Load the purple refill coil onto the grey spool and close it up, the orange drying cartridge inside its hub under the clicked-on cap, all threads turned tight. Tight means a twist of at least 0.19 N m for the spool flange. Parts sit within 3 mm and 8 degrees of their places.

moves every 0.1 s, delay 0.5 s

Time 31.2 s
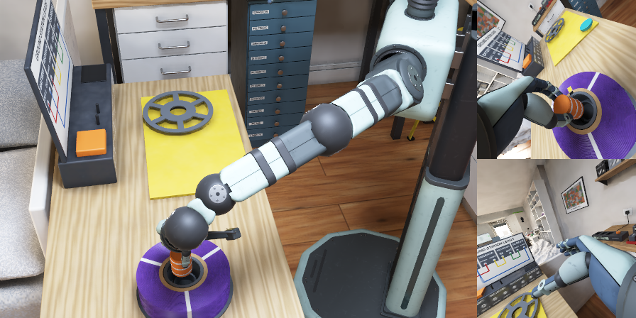C541 R516669628425528440434478572081t513490603i518589604m503590605r489590602e630657674 L475712429502600502541501409034t513486605i520439605m505439605r492464547e540648443

L504508502499500501500
L503510501
L502512501
L501512501
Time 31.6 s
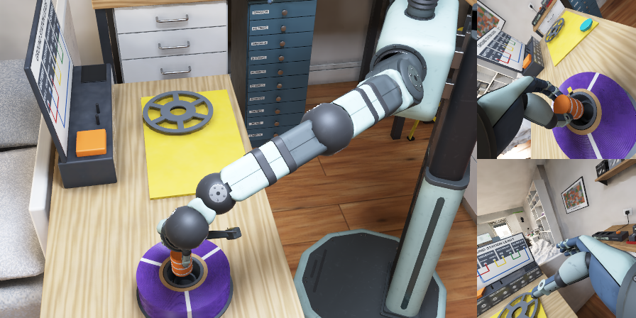C541 R516669628425528440434478572081t513490603i518589604m503590605r489590602e630657674 L475712429502600502541501409034t513486605i520439605m505439605r492464547e540648443

L501511501
L502511500t502485497r500499500
L502511500
L502511500
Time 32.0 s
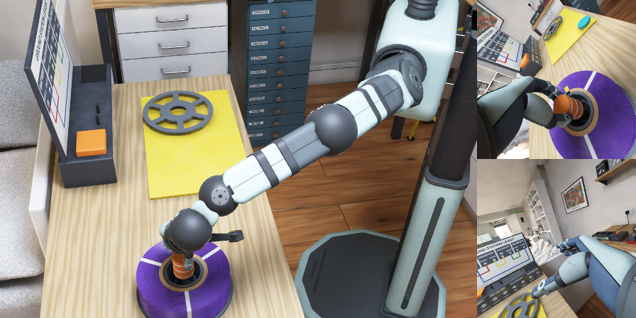C541 R516669628425528440434478572081t513490603i518589604m503590605r489590602e630657674 L476715429501600501541500409034t513486605i520439605m505439605r492464547e541648442

L501509501
L501508501
L501504501
hold
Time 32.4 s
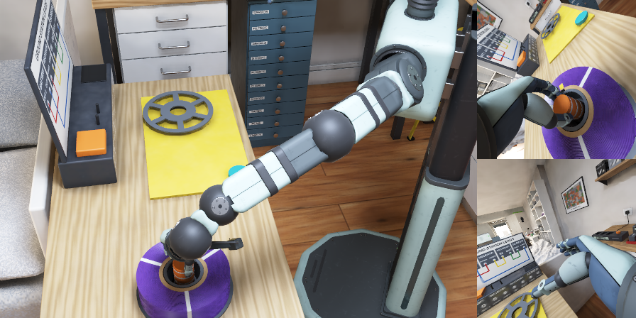C541 R516669628425528440434478572081t513490603i518589604m503590605r489590602e630657674 L476721429501600501541500409034t513486605i520439605m505439605r492464547e541650442

hold
hold
Lt500492499i500504499m500503499
Lt500499500i500500501m500499500
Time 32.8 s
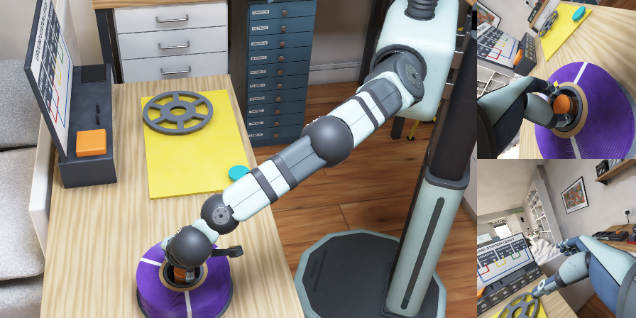C541 R516669628425528440434478572081t513490603i518589604m503590605r489590602e630657674 L476725429501600501541500409034t514486604i520439605m505439605r492463547e540653442

Lt500501500i500499500
Lm500499500
Lt500500499i500499499m500498500
L501498501t500501500i500498500m500497500
Lt500504500i500495500m500492500
Lt499505500i500493500m500490500r500501504
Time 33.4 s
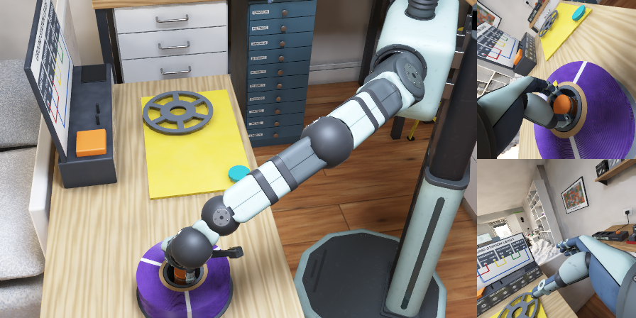C541 R516669628425528440434478572081t513490603i518589604m503590605r489590602e630657674 L476726429501600501541501409035t514487605i520439605m505439605r492463547e540654441

Lt499505500i500495500m500489501
Lt499506500i500495500m501489501r500501504
L501499501t499507500m501489501r500501504
L501494501i500495500m501488501r500501504
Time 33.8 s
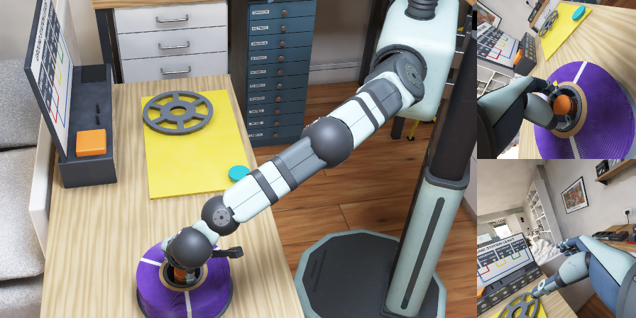C541 R516669628425528440434478572081t513490603i518589604m503590605r489590602e630657674 L476726429501600501541501409038t514489604i520437605m505438605r492463547e540654441

L501487502m500489502r500501503
L501476507t499511500i500493500m500487501r500501502
L501469514t500509500i500493500m500491500
L499474530t500507500i500492500m500496500
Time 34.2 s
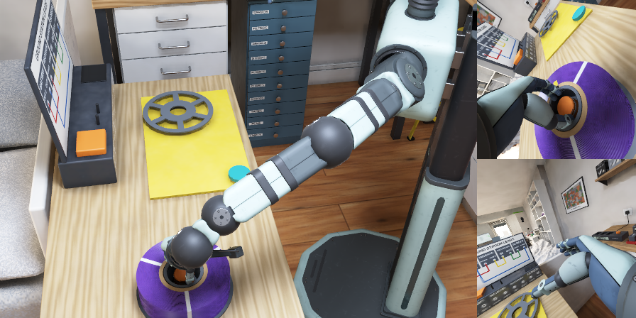C541 R516669628425528440434478572081t513490603i518589604m503590605r489590602e630657674 L476726429501600501541501409041t513488604i520434605m505435604r492465551e540653441

L497485545500501500500t501507500i500492500m500497500e505484501
L496493553501502500500t500508500i500491500m500495500
L496497556501502500500t500508499i500493500m500492500
L496500555501502500500t500505499i500494499
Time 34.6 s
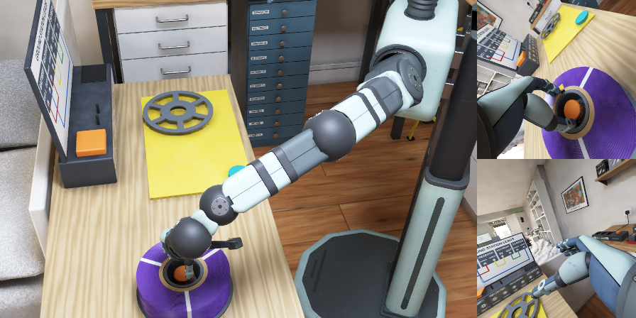C541 R515669628425528440434478572081t513490603i518589604m503590605r489590602e630657674 L475719431501600501541500409060t512497604i520427605m506422606r492466555e541650442

L496499555501502500500
L496499555501502500500i500498499
L496499555501502500500
L496499555501502500500
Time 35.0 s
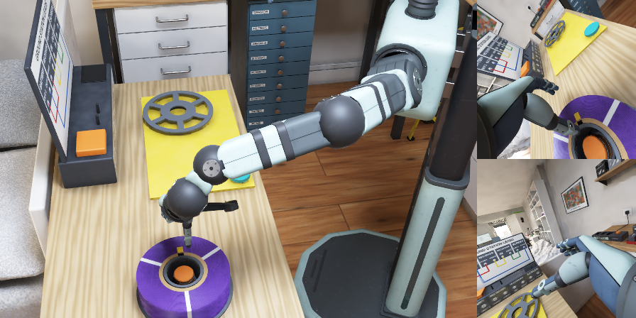C541 R516669628425528440434478572081t513490603i518589604m503590605r489590602e630657674 L474713447501600501539501408076t513506604i520417605m506417605r492466555e544642442

L496499555501502500500
L496499555501502501500
L496500555501502501500
L496500554501502501500
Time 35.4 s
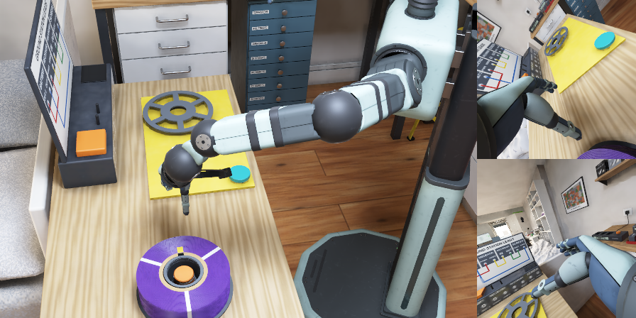C541 R516669628425528440434478572081t513490603i518589604m503590605r489590602e630657674 L472713470501600501536501407080t512510603i520412604m506411605r492466555e543641443

L496501554
L496502555501502500500
L495503554501502500500e478504530
L495504555501502501500
